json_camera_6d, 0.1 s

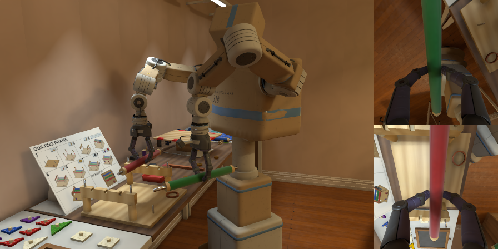R -181 142 1235, 3 98 18, 92 5 -39, 21, tips 0 -18 144, 0 19 146. L 47 172 1028, 3 98 18, -56 -14 82, 21, tips 0 17 145, 0 -21 146. Base. Camera 548, -3 -98 -18
{"right": {"position": [-0.181, 0.142, 1.235], "rotation": [0.394, -0.180, 0.901, 0.919, 0.049, -0.392], "gripper": 0.021, "thumb": [0.000, -0.018, 0.144], "index": [0.000, 0.019, 0.146]}, "left": {"position": [0.047, 0.172, 1.028], "rotation": [-0.831, 0.127, -0.541, -0.555, -0.137, 0.820], "gripper": 0.021, "thumb": [0.000, 0.017, 0.145], "index": [0.000, -0.021, 0.146]}, "base": [0.000, 0.000, 0.000]}

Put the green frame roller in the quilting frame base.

{"right": {"position": [-0.180, 0.141, 1.237], "rotation": [0.396, -0.177, 0.901, 0.918, 0.048, -0.394], "gripper": 0.006, "thumb": [0.000, 0.017, 0.124], "index": [0.000, -0.033, 0.104]}, "left": {"position": [0.047, 0.170, 1.030], "rotation": [-0.832, 0.126, -0.541, -0.554, -0.134, 0.821], "gripper": 0.006, "thumb": [0.000, -0.018, 0.125], "index": [0.000, 0.033, 0.103]}, "base": [0.008, 0.010, 0.019]}
